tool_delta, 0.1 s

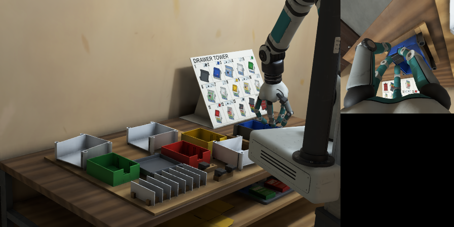R 396 531 1806, 17 97 16, -71 0 70, 54, tips 0 -36 146, 17 -6 152, 20 28 147, -20 28 147, -17 -5 151. Base. Camera 1447, 1 28 96, 100 -5 0

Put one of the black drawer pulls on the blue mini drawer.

R502500505500499500501t500500500i493501497m500500500r500501499l506501497 B500500500
